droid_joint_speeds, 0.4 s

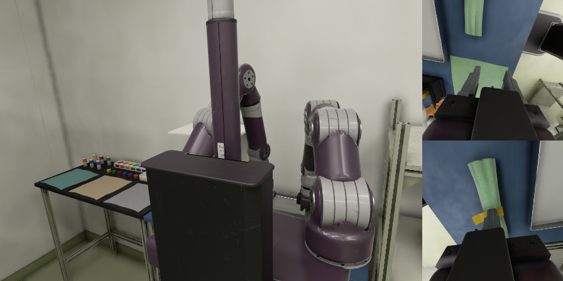R joints -19 37 41 73 0 29 -71, 460 -54 872, 1 0 -100, 100 -1 1, 0. L joints -15 42 -11 135 -5 11 -70, 381 107 949, 6 0 -100, -100 0 -6, 53. Torso joints 767. Base. Camera -503 -240 1480, 82 51 -27, 51 -86 -6

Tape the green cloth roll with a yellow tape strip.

[0.00, 0.03, 0.01, -0.01, 0.00, -0.03, 0.00, 1.00, 0.00, 0.00, 0.00, 0.00, 0.00, 0.00, 0.00, 0.43, 0.000, 0.000, 0.000, 0.000]
